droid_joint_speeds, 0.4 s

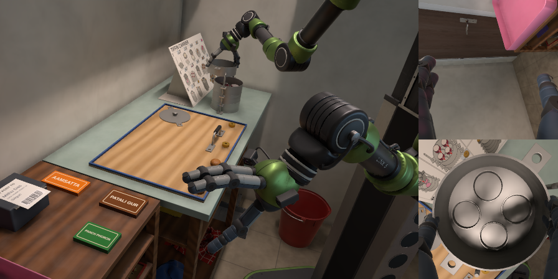R joints 80 26 79 43 -89 84, 265 -808 213, 10 -31 -94, -97 -24 -3, 126, tips 0 -74 145, 12 78 145, -12 78 144. L joints 11 -6 129 0 -92 0, 565 316 324, 92 19 -34, -33 -6 -94, 126, tips 0 75 145, 12 -74 147, -12 -74 147. Torso joints 749. Base. Camera 672 670 663, -22 -84 -49, -97 19 12

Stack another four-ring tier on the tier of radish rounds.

[0.06, -0.09, 0.14, 0.01, -0.06, -0.01, 0.05, 0.000, 0.000, 0.000, 0.000, 0.000, 0.000, 0.000, 0.000, 0.000, 0.00, 0.00, 0.00, 0.00, 0.00, 0.00, 0.00, 0.000, 0.000, 0.000, 0.000, 0.000, 0.000, 0.000, 0.000, 0.000, 0.000, 0.000, 0.000, 0.000]
